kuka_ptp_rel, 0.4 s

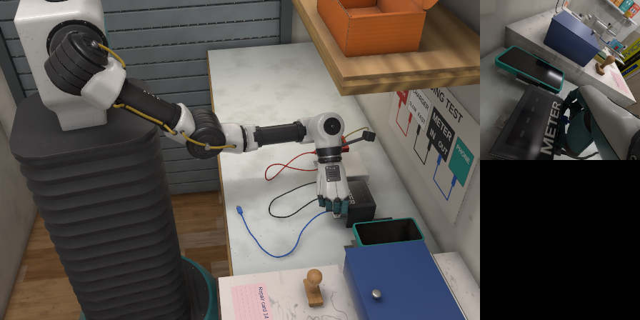R joints 41 -1 44 -39 -92 110, 560 -335 38, 11 -6 -99, -27 -96 2, 4, tips 13 34 106, 18 59 110, 7 45 62, -10 43 56, -22 42 51. Torso joints 439. Base. Camera 136 -1095 907, 17 76 -63, 97 -24 -4

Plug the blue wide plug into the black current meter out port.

GRIP(0.0)
